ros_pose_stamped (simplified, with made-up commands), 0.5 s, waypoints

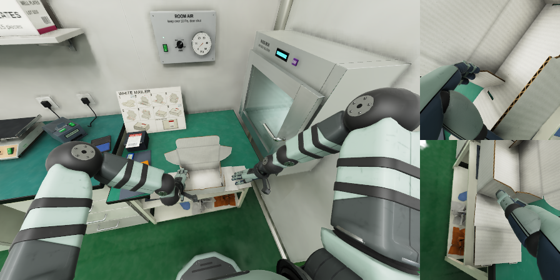R 402 -249 876, -18 -22 -96, 64 71 -29, 25, tips 47 87 63, 22 121 81, 4 129 86, -15 122 82. L 475 58 836, 12 -2 -99, -98 16 -12, 81, tips 13 31 88, 18 -110 90, 3 -110 91, -10 -111 88. Base. Camera 133 -14 1492, 69 -12 -71, -17 -99 0
right_pose: {position: {x: 0.4017, y: -0.2485, z: 0.8756}, orientation: {x: -0.352, y: -0.925, z: 0.138, w: 0.046}}
right_gripper: {position: 0.0251}
right_thumb: {thumb_x: 0.0466, thumb_y: 0.0871, thumb_z: 0.0626}
right_index: {index_x: 0.0222, index_y: 0.1205, index_z: 0.0812}
right_middle: {middle_x: 0.0039, middle_y: 0.1290, middle_z: 0.0857}
right_ring: {ring_x: -0.0148, ring_y: 0.1220, ring_z: 0.0819}
left_pose: {position: {x: 0.4749, y: 0.0577, z: 0.8364}, orientation: {x: -0.645, y: 0.762, z: -0.046, w: 0.037}}
left_gripper: {position: 0.0806}
left_thumb: {thumb_x: 0.0130, thumb_y: 0.0314, thumb_z: 0.0883}
left_index: {index_x: 0.0179, index_y: -0.1100, index_z: 0.0897}
left_middle: {middle_x: 0.0035, middle_y: -0.1105, middle_z: 0.0909}
left_ring: {ring_x: -0.0104, ring_y: -0.1112, ring_z: 0.0877}
base: {forward: 0.0000, left: 0.0000, turn_left: 0.000}

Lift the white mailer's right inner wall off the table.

right_pose: {position: {x: 0.3426, y: -0.2816, z: 0.8128}, orientation: {x: -0.447, y: -0.895, z: -0.007, w: -0.004}}
right_gripper: {position: 0.0250}
right_thumb: {thumb_x: 0.0464, thumb_y: 0.0873, thumb_z: 0.0630}
right_index: {index_x: 0.0226, index_y: 0.1210, index_z: 0.0809}
right_middle: {middle_x: 0.0039, middle_y: 0.1285, middle_z: 0.0852}
right_ring: {ring_x: -0.0148, ring_y: 0.1221, ring_z: 0.0820}
left_pose: {position: {x: 0.4750, y: 0.0580, z: 0.8301}, orientation: {x: -0.647, y: 0.760, z: -0.048, w: 0.043}}
left_thumb: {thumb_x: 0.0123, thumb_y: 0.0303, thumb_z: 0.0892}
left_index: {index_x: 0.0173, index_y: -0.1062, index_z: 0.0925}
left_middle: {middle_x: 0.0036, middle_y: -0.1106, middle_z: 0.0908}
left_ring: {ring_x: -0.0102, ring_y: -0.1111, ring_z: 0.0874}
base: {forward: 0.0001, left: 0.0001, turn_left: 0.000}
